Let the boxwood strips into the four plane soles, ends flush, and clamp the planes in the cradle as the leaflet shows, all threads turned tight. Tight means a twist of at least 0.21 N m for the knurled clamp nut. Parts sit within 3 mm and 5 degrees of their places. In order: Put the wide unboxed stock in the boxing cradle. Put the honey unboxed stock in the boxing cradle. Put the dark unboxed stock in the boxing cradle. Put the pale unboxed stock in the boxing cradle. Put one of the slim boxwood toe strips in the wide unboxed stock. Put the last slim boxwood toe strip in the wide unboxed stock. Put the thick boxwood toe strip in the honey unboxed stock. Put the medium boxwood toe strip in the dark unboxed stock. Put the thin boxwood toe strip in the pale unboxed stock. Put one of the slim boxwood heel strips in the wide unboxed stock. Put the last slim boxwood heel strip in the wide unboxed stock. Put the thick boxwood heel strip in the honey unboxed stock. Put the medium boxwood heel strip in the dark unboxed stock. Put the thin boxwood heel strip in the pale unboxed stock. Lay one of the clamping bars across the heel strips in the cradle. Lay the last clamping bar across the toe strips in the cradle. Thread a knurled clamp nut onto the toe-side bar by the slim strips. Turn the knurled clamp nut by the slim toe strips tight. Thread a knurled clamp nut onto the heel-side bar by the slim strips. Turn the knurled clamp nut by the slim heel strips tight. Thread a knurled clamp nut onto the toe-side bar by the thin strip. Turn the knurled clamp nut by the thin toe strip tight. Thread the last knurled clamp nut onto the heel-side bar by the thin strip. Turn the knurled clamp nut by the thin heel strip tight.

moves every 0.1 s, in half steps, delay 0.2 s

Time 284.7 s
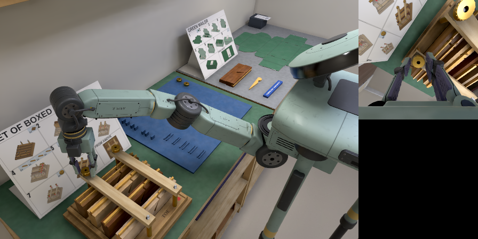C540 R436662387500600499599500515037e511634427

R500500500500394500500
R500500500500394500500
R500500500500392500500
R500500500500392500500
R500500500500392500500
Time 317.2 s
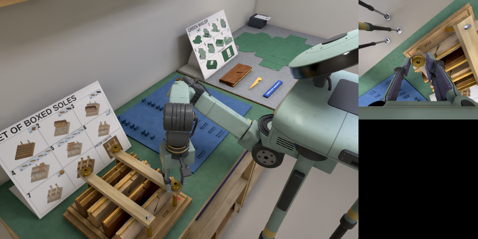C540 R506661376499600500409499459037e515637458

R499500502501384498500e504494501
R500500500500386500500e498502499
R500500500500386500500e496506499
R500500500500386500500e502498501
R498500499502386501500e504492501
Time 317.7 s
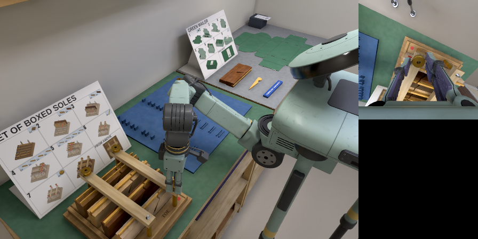C540 R506661376500600500490500401037e516636459

R500500500502384501500e499502498
R500500500500386500500
R498500499500392500500e490518493
R498500499500430500500e500498500
R500500500500472500500
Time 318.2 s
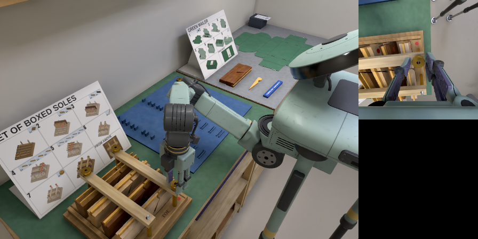C540 R506661376500600500581500442037e514639458

R500500500500494500500
R500500500500500500487
hold
hold
hold
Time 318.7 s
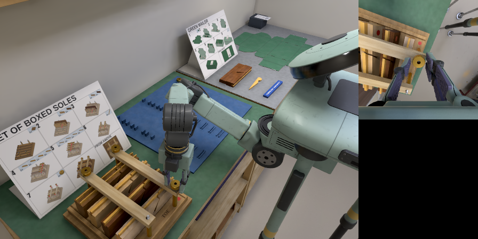C540 R506661376500600500596500470036e514639458

R500500500500506500500
R500500500500542500500
R500500500500586500493
R500500500500608500504e537444516
R500500500500614500500
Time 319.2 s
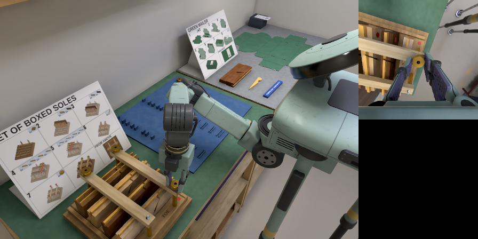C540 R506661376500600500591500459029e515637458

R500500500500614500500e523470508
R500500500500616500500e504496501
R500500500500614500500e498504499
R500500500499612502500e500500500
R500500500499614502500e500500500
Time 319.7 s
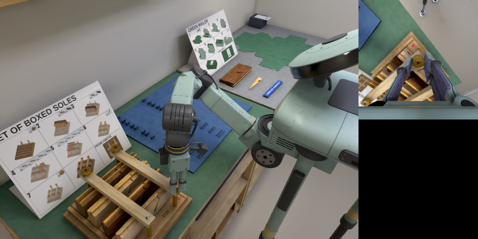C540 R506661376500600500512500401029e522628461

R500500500500616500500e498504499
R500500500500612500500e498504499
R500500500499614502500e501498502
R500500500499614502500e501498502
R500500500499616502500e498504501
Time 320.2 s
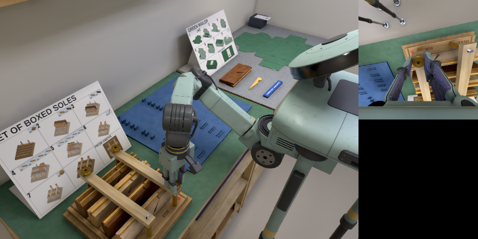C540 R506661376500600500421500439029e521628461

R500500500500614500500e498504499
R500500500500616500500e502498501
R500500500499616502500e502498501
R500500500499614502500e503496503
R500500500500616500500e504494501
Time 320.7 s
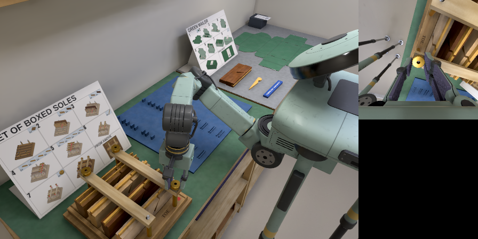C540 R506661376500600500408500538029e521628461

R500500500500616500500e502496501
R500500500500614500500e498502499
R500500500500614500500e498504499
R500500500500614500500e502500501
R500500500500616500500e502498501
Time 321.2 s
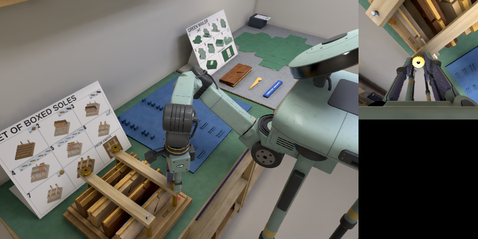C540 R506661376500600500486500599029e522628461

R500500500500614500500e498504501
R500500500499614502500e507490504
R500500500499614502500e509488505
R500500500499608502500e515480504
R500500500500572500500
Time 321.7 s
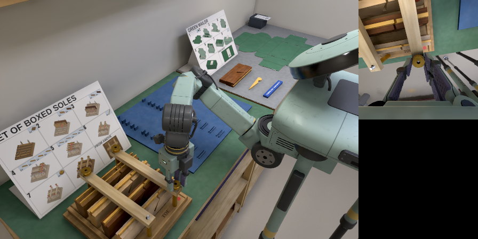C540 R506661376500600500579500562029e522627461

R500500500500530500500
R500500500500506500500
hold
R500500500500500500510
R500500500500500500508
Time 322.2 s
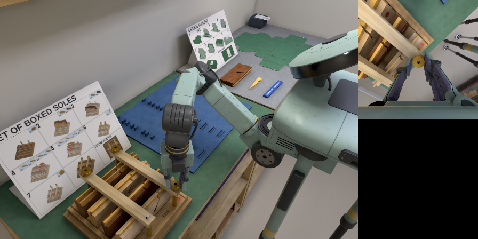C540 R506661376499600500599500513029e525624461

hold
hold
R500500500500496500500
R500500500500458500500
R500500500500414500500e465546492
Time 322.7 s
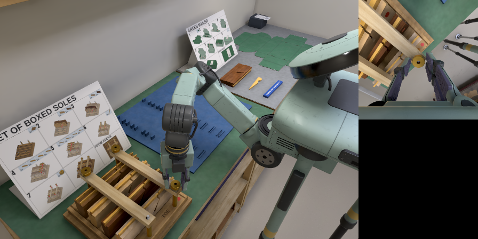C540 R506661376499600500599500513037e525624461

R500502500500390500500
R500502500500386500500
R501500498500386500500
R501500498502386499500e484522489
R500502500502388501500e501498498
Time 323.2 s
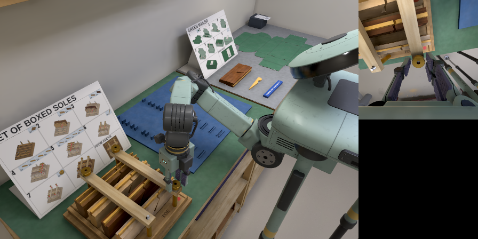C540 R506661376499600500566501575037e518634460

R502500501502386501500e502498501
R502500501500386500500e498502499
R500500500501386498500e500500500
R500500500500386500500e505494504
R500500500500386500500e499502498
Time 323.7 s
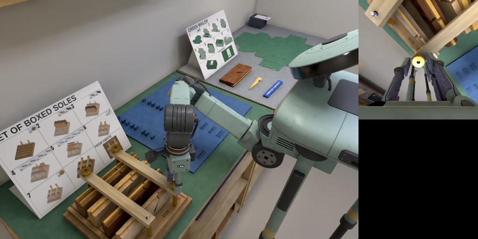C540 R506661376499600500468500595037e515637458

R500500500500386500500e496504499
R500500500500386500500e501498502
R499500502502388501500e505494504
R499500502502388501500e499502498
R500500500501386498500e498502499
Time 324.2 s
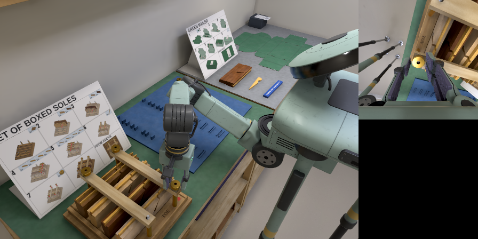C540 R506661376500600500402500519037e515636459

R500500500501386498500e502496501
R500500500500386500500e500500500
R500500500500386500500e500500500
R500500500500384500500e500502500
R499500502500384500500e499502498
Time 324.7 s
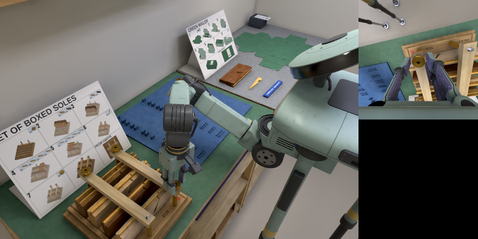C540 R506661376500600500433500426037e516636459

R500500500500384500500e500500500
R500500500502388501500e504492501
R500502500502386501500e499502498
R498500499500386500500e497506497
R498500499501386498500
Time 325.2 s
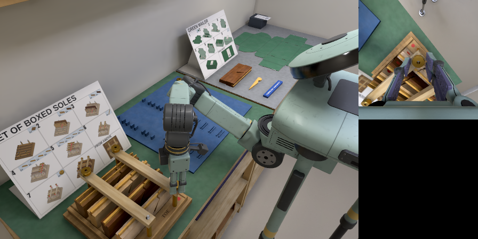C540 R506661376499600500532500405037e516636459

R500500500500390500500e484524489
R501502498500428500500
R500500500500472500500
hold
R500500500500500500487
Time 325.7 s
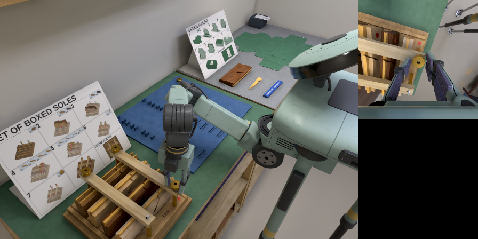C540 R506662376500600500595500468037e513641457

R500500500
hold
hold
hold
hold
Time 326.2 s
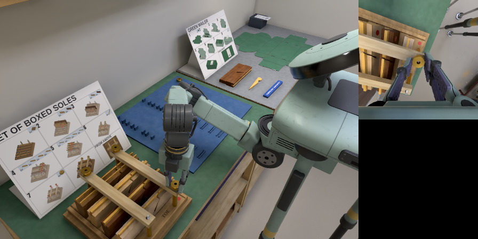C540 R506662376500600500596500471029e513641457

R500500500500506500493e505490504
R500500500500542500504
R500500500500586500500
R500500500500608500500
R500500500500612500500
R500500500500614500500e532456511
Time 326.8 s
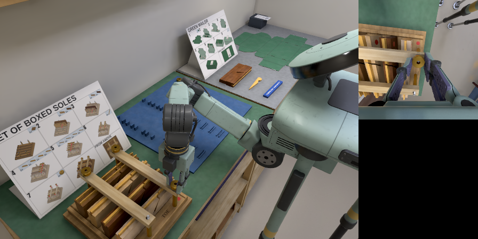C540 R506662376500600500582500442029e516636459

R500500500499614502500e519474505
R500500500499616502500e506492502
R500500500500614500500e498502499
R500500500500616500500e496504499
R500500500500616500500e500500500
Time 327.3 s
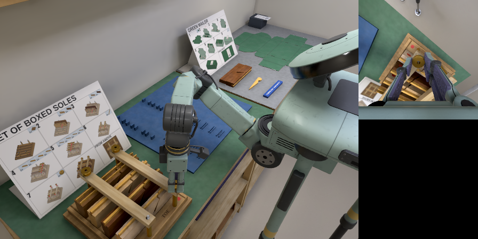C540 R506662376499600500493500400029e522628461

R500500500500616500500e501498498
R500500500500616500500e498502499
R500500500499616502500e498504499
R500500500499614502500e500500500
R500500500500614500500e500498500
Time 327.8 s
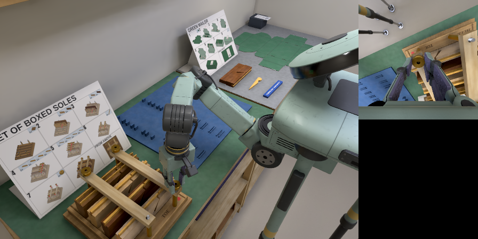C540 R506662376500600500410500457029e521628461

R500500500500616500500e498502499
R500500500500616500500e498504499
R500500500499614502500e504496501
R500500500499614502500e504494501
R500500500500614500500e502496501
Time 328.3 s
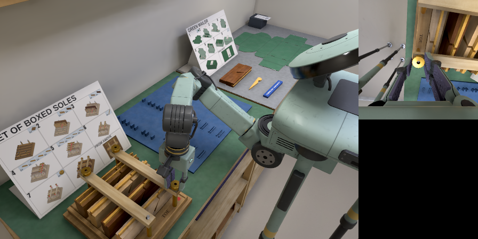C540 R506662376500600500417500556029e521629461

R500500500500612500500e502496501
R500500500500616500500e502498501
R500500500500616500500e498504499
R500500500500614500500e496506499
R500500500500616500500e500500500
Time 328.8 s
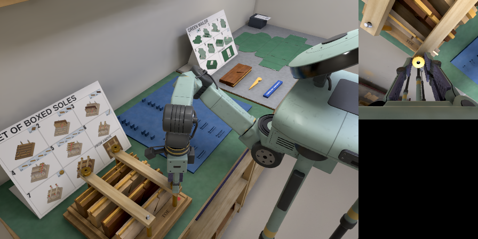C540 R506662376500600500507500600029e522628461

R500500500499614502500e501498502
R500500500499614502500e515482504
R500500500500608500500
R500500500498574499500
R500500500500530500500
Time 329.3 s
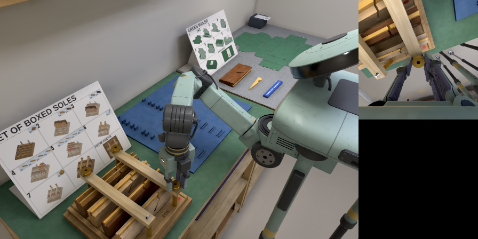C540 R506662376499600500589500545029e522627461

R500500500500506500500
hold
hold
R500500500500498500510
R500500500500498500508
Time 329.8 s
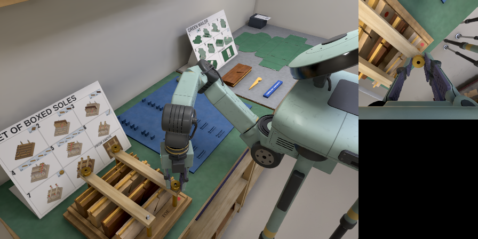C540 R506662376500600500599500513029e527622462

R500500500500500500500
hold
R500500500500496500500
R500500500500460500500
R500500500500416500500e464546496
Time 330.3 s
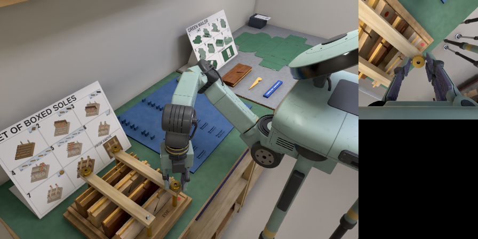C540 R506662376500600500599500513037e526622462

R500500500500392500500
R500502500500390500500
R501500498502390501500e462552481
R501500498502388501500e477532487
R500500500500388500500e488518492
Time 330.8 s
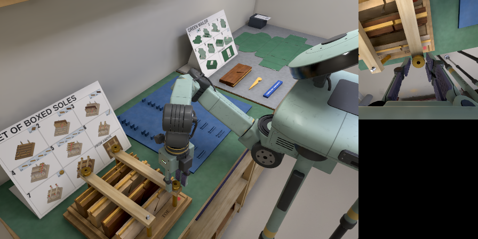C540 R506662376500600500567500574037e519632460

R502500501500390500500e498504499
R500500500500390500500e502496501
R500500500502388501500e499500498
R500500500502388499500e498502499
R500502500501386498500e504496501
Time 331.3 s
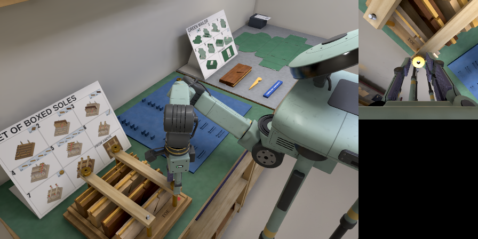C540 R506662376499600500472500596037e516637459

R500500500500390500500e499502502
R501498502500390500500e498504499
R502500501500386500500e502496501
R500502500500390500500e505492504
R500500500500390500500e500500500
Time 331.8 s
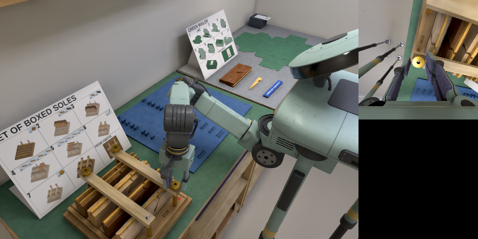C540 R506662376500600500403500526037e515637458

R499500502500388500500e500502500
R499500502500388500500e502498501
R500500500502388501500e499500498
R500500500502390501500e499500498
R498500499501386498500e500498500
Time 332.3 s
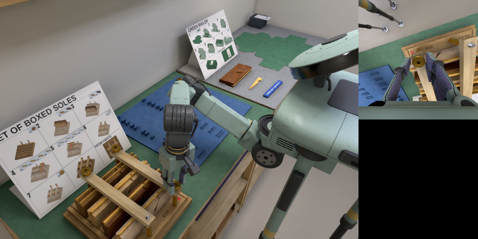C540 R506662376499600500427499431037e516637459

R498500501501386498500e498502499
R500500500500390500500e500500500
R501500498500388500500e502498501
R500500500500392500500e501500498
R500500500500430500500
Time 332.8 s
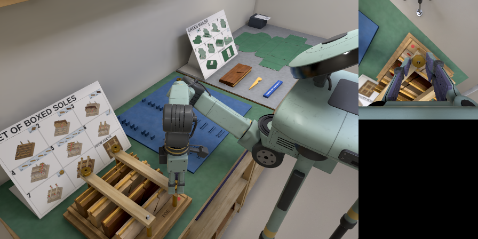C540 R506662376500600500519500402037e515637459

hold
R500500500500494500500
R500500500502500501481
hold
hold
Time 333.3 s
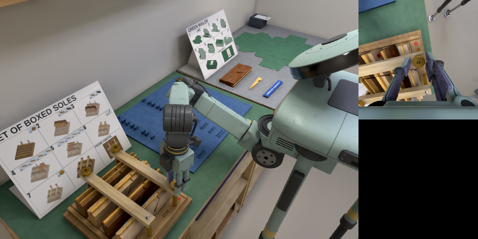C540 R506662376500600500566500425037e515638458

hold
hold
hold
R500500500500504500500
R500500500500540500500
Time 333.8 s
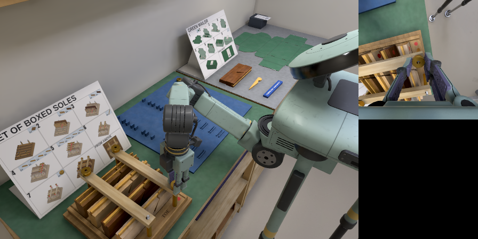C540 R506662376500600500566501425028e515637458

R500500500498582499500
R500500500498604501500
R500500500499608502500e530458512
R500500500500610500500e517476507
R500500500500610500500e504494501
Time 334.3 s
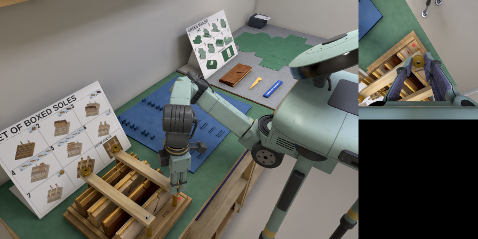C540 R506662376500600500523500403028e519631460

R500500500500610500500e496506499
R500500500500610500500e502498501
R500500500499608502500e504494501
R500500500499608502500e499502502
R500500500499610502500e496506499
